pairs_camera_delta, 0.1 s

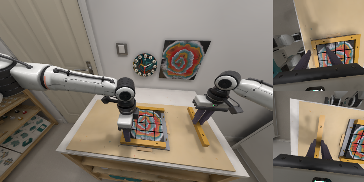R 331 166 491, 0 79 62, -99 -7 9, 21. L -36 199 450, 0 79 61, 10 -61 79, 69. Base. Head 0 38. Camera 1370, 0 -79 -61

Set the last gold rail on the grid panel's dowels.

R: position x=-60 y=-1 z=+1 rotation rx=+0.0 ry=-0.3 rz=-0.1 grip=-9 | L: position x=-55 y=-22 z=+14 rotation rx=+0.0 ry=-0.1 rz=+0.1 grip=+21 | base forward=+0 left=+0 turn_left=+0.0 | head pan=-0.1 tilt=+0.0
